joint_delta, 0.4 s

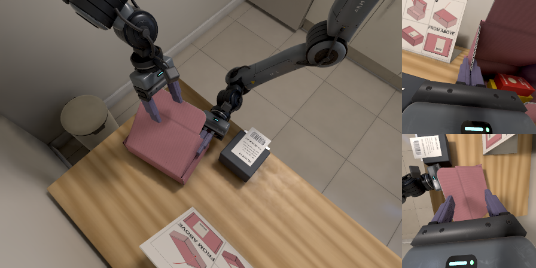R joints 56 38 -74 117 -71 -31 -104, 407 -54 1036, 20 34 -92, 97 -22 13, 70. L joints 4 6 -77 54 72 8 -139, 422 44 874, 100 -9 0, -9 -100 2, 6. Torso joints 584. Base. Camera 658 149 1595, -37 -15 -92, -44 90 3

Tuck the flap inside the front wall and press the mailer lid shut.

R478451422455553432427500 L500499501500501500501494 B500500500
